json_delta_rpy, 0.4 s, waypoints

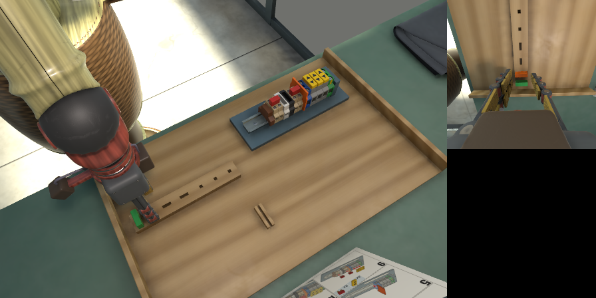R 482 139 82, 0 0 -100, 98 19 0, 46. Camera 738 235 644, -48 12 -87, 33 94 -5

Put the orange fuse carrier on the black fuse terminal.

{"arm": {"position": {"x": 0.3, "y": -0.9, "z": -19.7}}}
